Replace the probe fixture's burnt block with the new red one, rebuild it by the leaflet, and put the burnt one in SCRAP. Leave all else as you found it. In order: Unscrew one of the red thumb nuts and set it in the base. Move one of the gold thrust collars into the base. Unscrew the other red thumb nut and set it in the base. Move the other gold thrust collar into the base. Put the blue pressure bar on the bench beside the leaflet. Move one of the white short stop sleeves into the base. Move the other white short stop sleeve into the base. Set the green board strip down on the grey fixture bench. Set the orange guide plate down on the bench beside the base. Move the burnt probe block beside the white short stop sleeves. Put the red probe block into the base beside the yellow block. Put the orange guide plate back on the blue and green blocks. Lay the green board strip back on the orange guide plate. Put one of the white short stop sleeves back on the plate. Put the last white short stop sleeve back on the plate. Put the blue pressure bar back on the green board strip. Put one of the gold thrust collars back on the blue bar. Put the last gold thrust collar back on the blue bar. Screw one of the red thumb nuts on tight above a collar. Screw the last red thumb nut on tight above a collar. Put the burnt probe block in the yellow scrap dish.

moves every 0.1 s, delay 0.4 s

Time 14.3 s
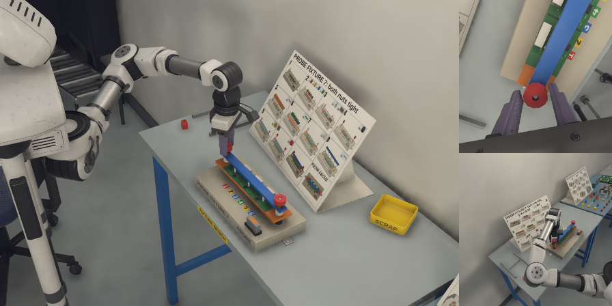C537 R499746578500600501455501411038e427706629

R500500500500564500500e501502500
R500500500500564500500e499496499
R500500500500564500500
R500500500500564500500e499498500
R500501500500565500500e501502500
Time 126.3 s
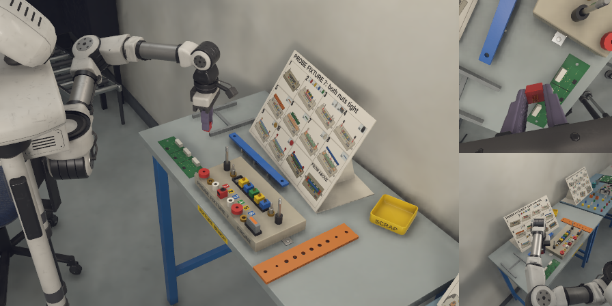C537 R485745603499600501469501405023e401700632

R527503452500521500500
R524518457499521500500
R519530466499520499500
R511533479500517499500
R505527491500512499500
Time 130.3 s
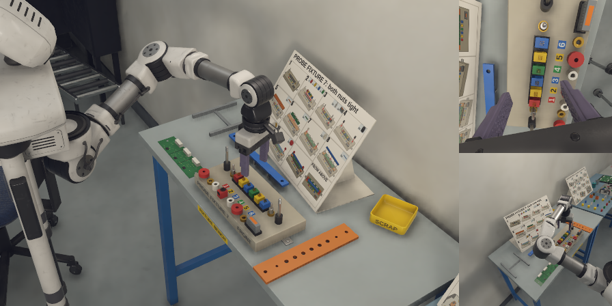C537 R519740549500600500441500419070e451694610

R533508455500472499500
R532513456500471499500
R530521458500472499500
R528529462500472499500
R523539469500472499500
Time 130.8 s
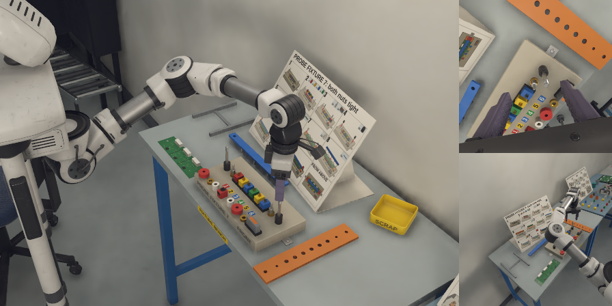C537 R535740526499600500486500401070e470695589

R517544477500473499500
R510540488500477499500
R505530495500483499500
R502516499500491499500
R500507500
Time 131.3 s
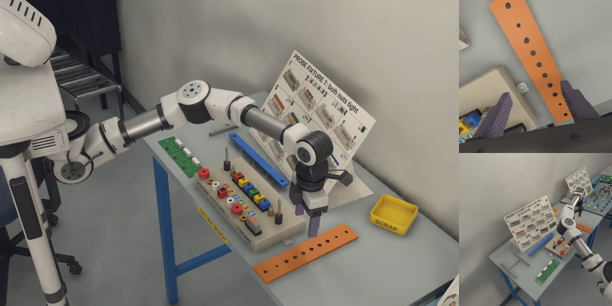C537 R549753507499600501535501406070e481700567

R500502501
hold
hold
hold
R500500500500511500500
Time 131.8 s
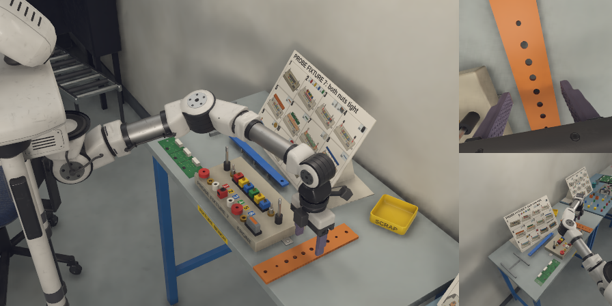C537 R551764505500600501553501415070e483706564

R500499500500523500500
R500499500500539501500
R500498500500549501500
R500498499500555500500
R500498500500556500500
R500498500500557500500
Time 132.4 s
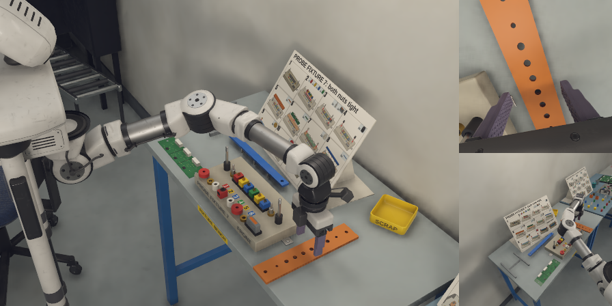C537 R551764505500600501540501408070e483706565

R500498500500557500500
R499499500500557500500
R499500500500557500500
R500501500500557500500
R500502500500557500500
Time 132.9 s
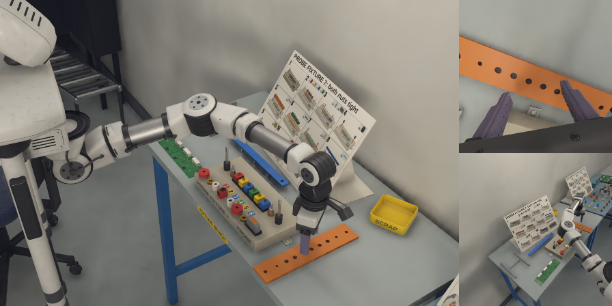C537 R551763505500600501452500412070e484709565

R500502500500556500500
R500503500500556500500
R500502500500557500500
R500502500500555500500
R500502500500546500500
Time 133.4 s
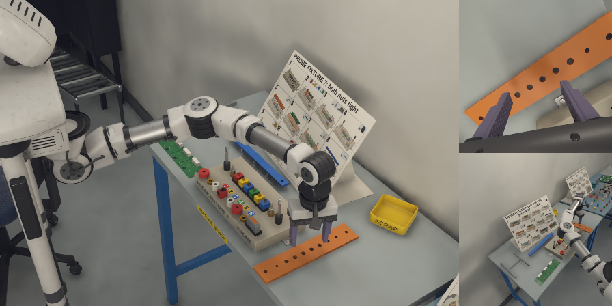C537 R551763505500600500400500492070e485711565

R500502500500534500500
R500501500500519500500
hold
hold
hold
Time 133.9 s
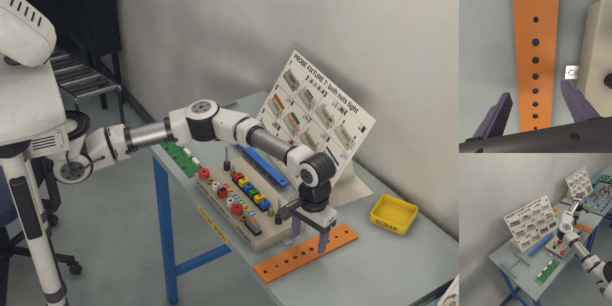C537 R551764505500600500433500575070e485714566

R499510500
R499519500
R499522500
R500516500
R500509500
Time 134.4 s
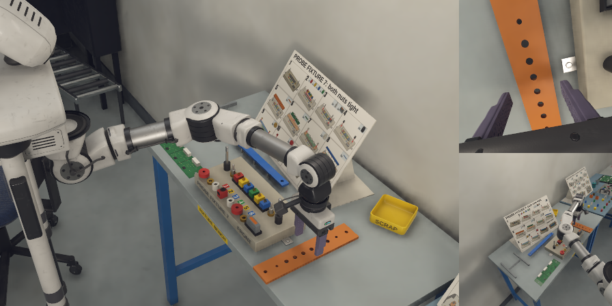C537 R551764505500600500447500585070e485714566

hold
hold
R500500500501500500460
R500500500501500500460
R500500500500500500460
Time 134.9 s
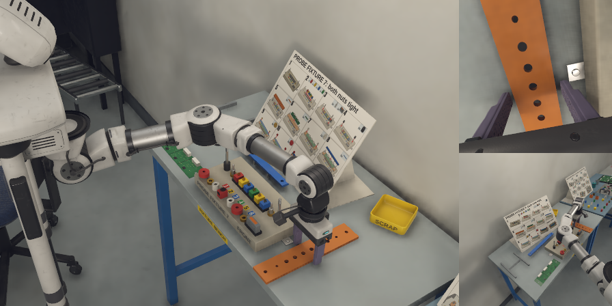C537 R550772505499600500447500585070e486718567

hold
R500500500500500500460
R500500500500500500490
R500500500500500500490
R500500500500500500490
hold
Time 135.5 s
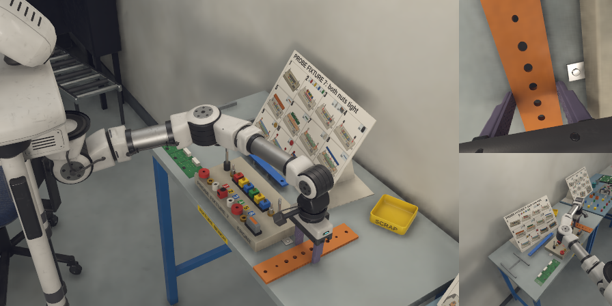C537 R550772505499600501447499585057e486718567

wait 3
R500497500
R500492500500499500500
R499478500500494500500
R498464502500487500500
R495452507500478500500
R491448512500472500500
R486451519500469500500
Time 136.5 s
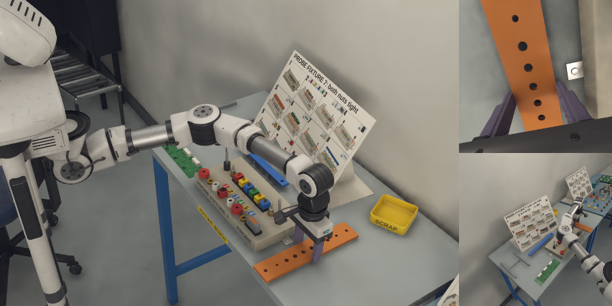C537 R550770505499600501446499584058e486718567

R480456526500468500500
R475465534500468500500
R472473539500468500500
R469483542500468501500
R467489544500468501500
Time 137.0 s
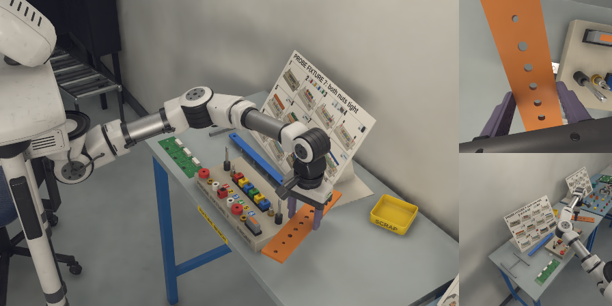C537 R546748511500600500416500554058e482706570

R466494545500468501500
R467496545500468500500
R467498545500468500500
R469500542500469501500e464497537
R476506532500474501500e476509529
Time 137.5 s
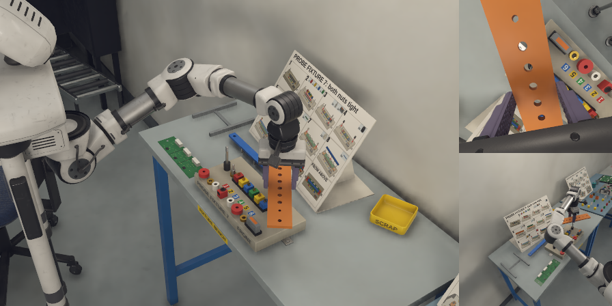C537 R531737531500600501400500500058e470697590

R486511520500481501500e487512519
R494510508500490500500
R498505502
R500501500
hold
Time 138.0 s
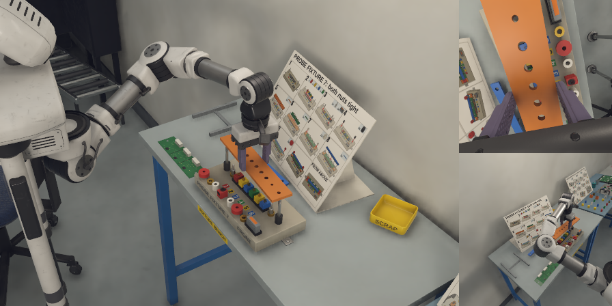C537 R516738550500600501412500452058e453694609

hold
R500500500
hold
hold
R500504500
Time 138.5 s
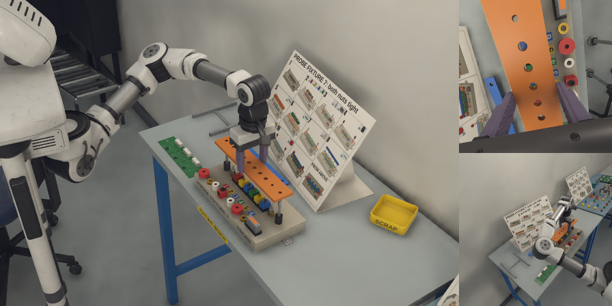C537 R516740551500600501415500447058e451696611

R500509500
R500513501
R500514501
R500519500
R500524499
R500525500
R500521500
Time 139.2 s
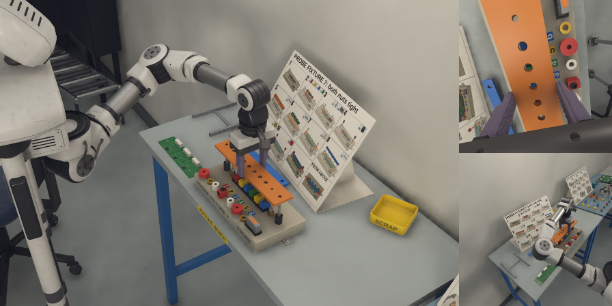C537 R516744551500600501415500447058e451698612

R500516500
R500513500
R500507500
hold
hold
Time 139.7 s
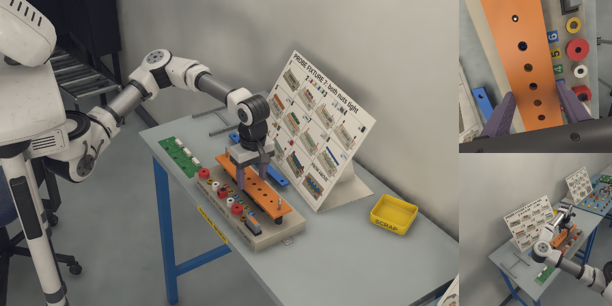C537 R516755551500600501415500447058e452702614

R500501500500500501512
hold
hold
R500501500500500500500
hold
hold
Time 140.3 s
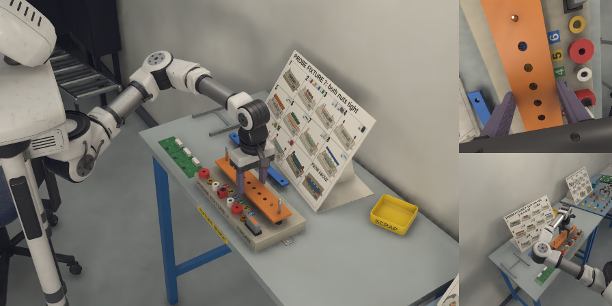C537 R516757551499600500415500447058e453704614

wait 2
R500496500
R498491501500500500460
R490483506500500500460
R479479512500500500460
R465482519
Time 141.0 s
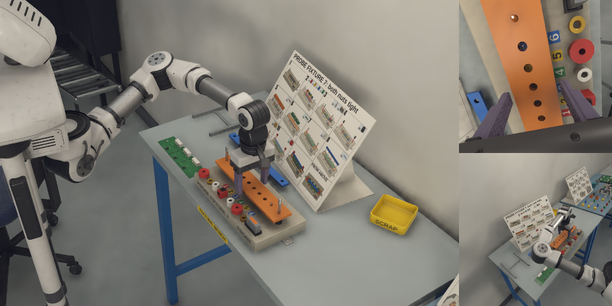C537 R516758551499600500415500447070e453704614

R455490524
R451497528500500501464
R451501530
R453504534
R456506538
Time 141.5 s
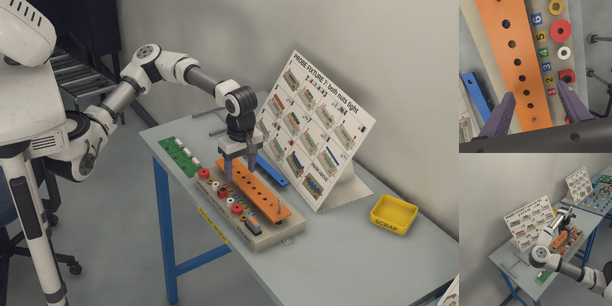C537 R506750556500600501415500447053e445701618

R461509542
R467512546
R474516549500500500500
R479518551
R482519551
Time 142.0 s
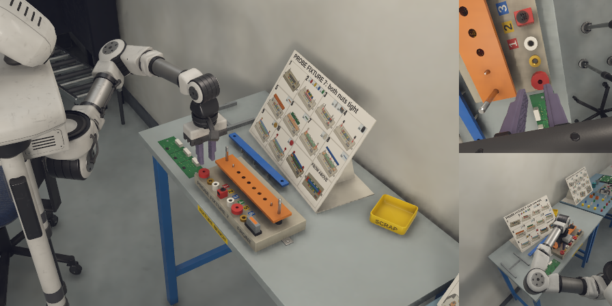C537 R482751573500600501415500447024e419703631

R484518549e459514500
R488516538e468499496
R492514526e478495496
R496508513e490498498
hold
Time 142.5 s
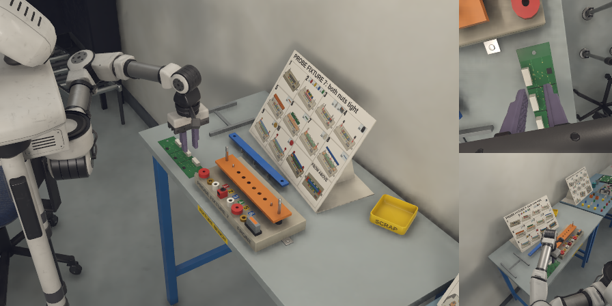C537 R470759597500600500415500447024e393715636

hold
R500500499
hold
R500506500
R501514500
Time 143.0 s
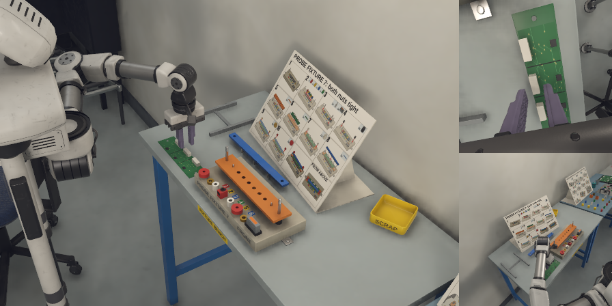C537 R467764606500600500415500447024e383715635

R501519500
R501518500
R500512500
R500506500
hold
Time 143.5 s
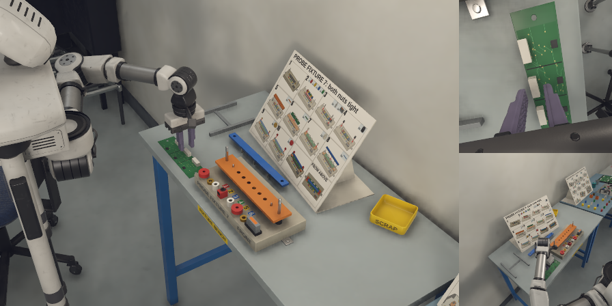C537 R467767606499600500415500447024e383716635

hold
R500500500500500500476
hold
hold
hold
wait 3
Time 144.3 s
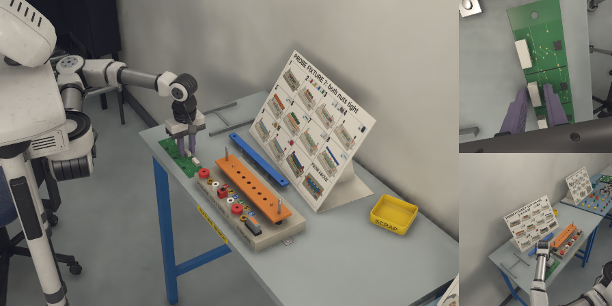C537 R467772606500600500415500447024e383719635

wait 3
R500497500
R500492500
R502479498
R505466496
R511456490
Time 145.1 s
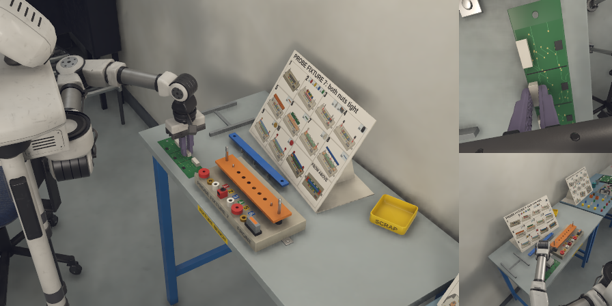C537 R467772606500600500415500447011e383719635

R516454483
R523457476
R528462471
R532468467
R534473465
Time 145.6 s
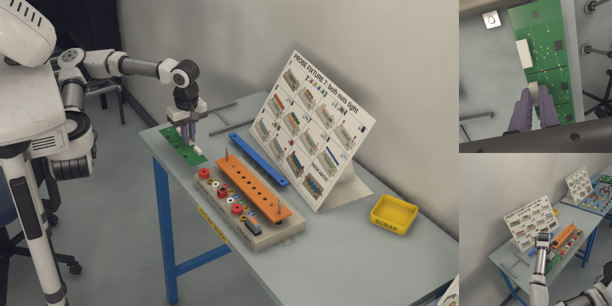C537 R470757603500600500415500447011e386712635

R536477464
R536480463
R537484462
R538486461
R539490461
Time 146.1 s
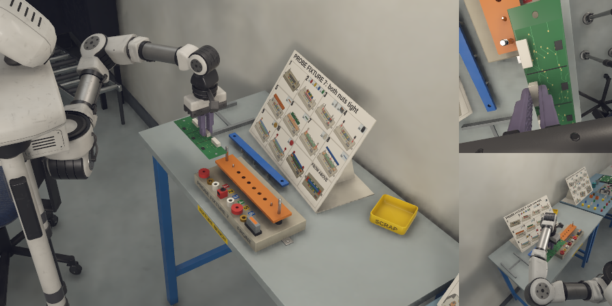C537 R485740588499600501415500447011e406699631

R539494461e552504478
R538503461e551511478
R536513463e546512477
R530526470
R522536477
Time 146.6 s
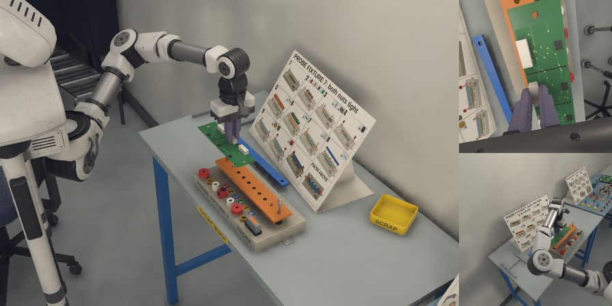C537 R504733569499600501415499447011e430691621

R513536488
R506528495
R501515499
R499507500
hold
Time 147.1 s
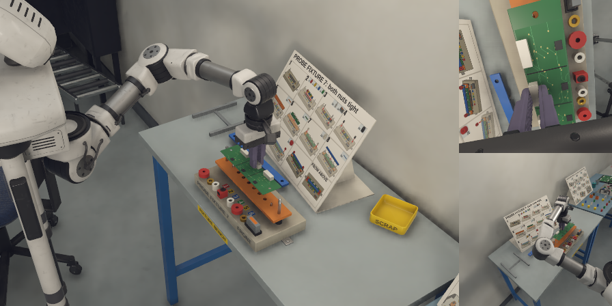C537 R520744554499600501415500447011e451697612

hold
hold
R500504500
R501508500
R501511500
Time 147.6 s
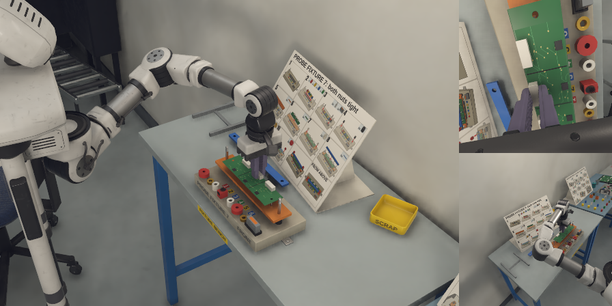C537 R520749554500600501415500447011e453700612

R500509500
R500508501
R500508501
hold
hold
hold
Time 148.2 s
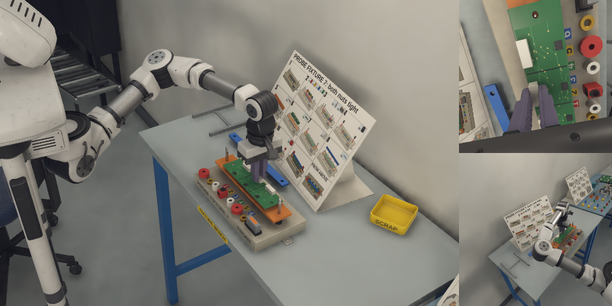C537 R520753554499600500415500447011e453702612

R500501500500500500513
hold
hold
hold
hold
hold
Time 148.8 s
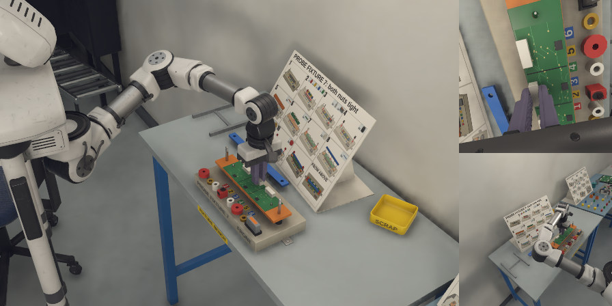C537 R520755554500600501415500447011e453703613

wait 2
R500494500
R499489499500500500508
R493486495
R486487490
R476492482
R468499477
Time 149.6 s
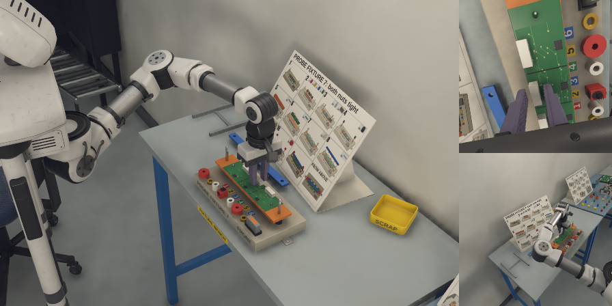C537 R520754554500600500415500447024e453702613

R465506475
R467509476
R476512482
R486513490
R495509497
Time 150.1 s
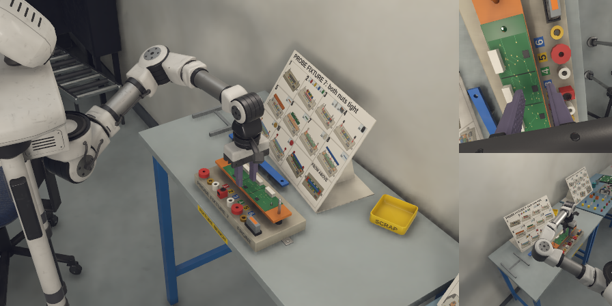C537 R510750546500600501415500447032e451699613

R499504499
hold
hold
hold
R500509500
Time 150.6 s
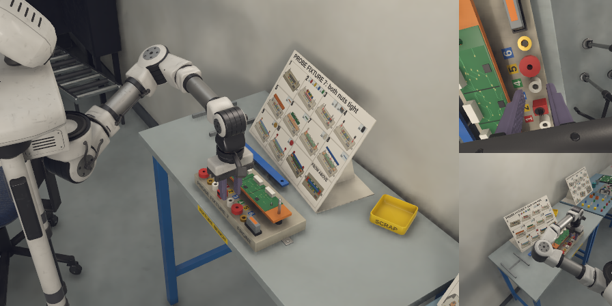C537 R501755540500600501415500447032e450699613

R500518500
R500520500
R500515500
R499508500
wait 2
R500500500500500500468
